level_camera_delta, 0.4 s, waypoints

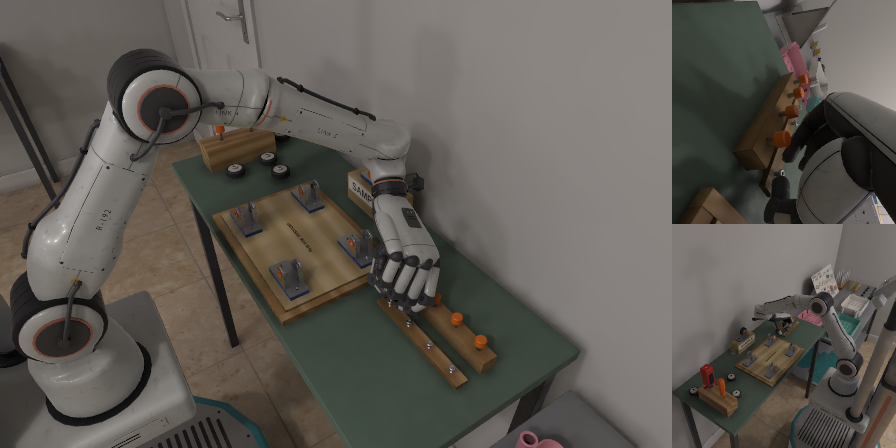R 77 648 574, -35 87 -35, 57 -9 -82, 9, tips 25 45 155, 25 89 157, 9 62 105, -14 57 94, -30 55 85. Base. Camera 665, -2 62 78, 100 3 0

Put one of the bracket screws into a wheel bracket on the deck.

R499507499500500500501t500499501i500500500m500500500r500500500l500500500 B500500500
